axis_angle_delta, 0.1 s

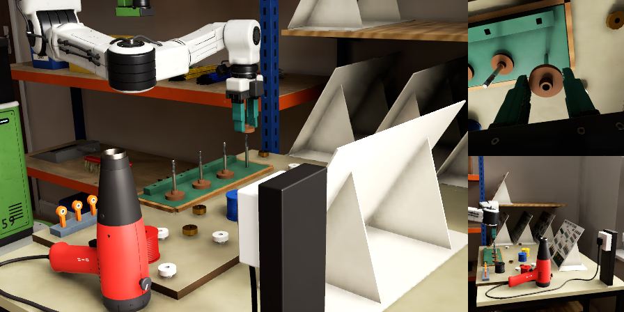R 722 262 139, 0 0 -100, 1 100 0, 43. Base. Camera 1597 -908 484, -59 76 -28, 79 61 -3

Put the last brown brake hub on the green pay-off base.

position: 0.0 0.0 -0.3; rotation: 0.88 -0.20 0.43 0.1; gripper: 3.3
base: 0.0 0.0 0.0
